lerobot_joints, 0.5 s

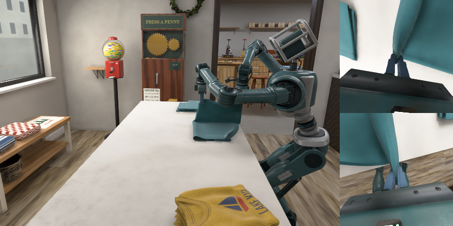R joints 137 -10 -108 99 -51 76 70, 306 79 939, 14 -20 -97, 36 -90 24, 8. L joints 87 39 -67 90 -86 99 -107, 508 161 944, 5 -23 -97, -36 90 -23, 8. Torso joints 267. Base. Camera 34 1610 1296, 41 -87 -27, -90 -43 0
{"right_j1.pos": 136.9, "right_j2.pos": -10.3, "right_j3.pos": -108.1, "right_j4.pos": 98.5, "right_j5.pos": -51.0, "right_j6.pos": 75.7, "right_j7.pos": 70.4, "right_grip.pos": 7, "left_j1.pos": 87.4, "left_j2.pos": 39.1, "left_j3.pos": -67.2, "left_j4.pos": 89.5, "left_j5.pos": -85.6, "left_j6.pos": 99.1, "left_j7.pos": -107.2, "left_grip.pos": 8, "t1.pos": 267.5, "forward.pos": 0.0, "left.pos": 0.0, "turn_left.pos": 0.0}

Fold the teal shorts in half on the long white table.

{"right_j1.pos": 137.4, "right_j2.pos": -13.5, "right_j3.pos": -107.1, "right_j4.pos": 95.3, "right_j5.pos": -50.1, "right_j6.pos": 77.9, "right_j7.pos": 70.7, "right_grip.pos": 6, "left_j1.pos": 86.8, "left_j2.pos": 42.3, "left_j3.pos": -65.9, "left_j4.pos": 91.6, "left_j5.pos": -84.4, "left_j6.pos": 98.7, "left_j7.pos": -108.3, "left_grip.pos": 7, "t1.pos": 267.5, "forward.pos": -0.1, "left.pos": 0.0, "turn_left.pos": 0.0}
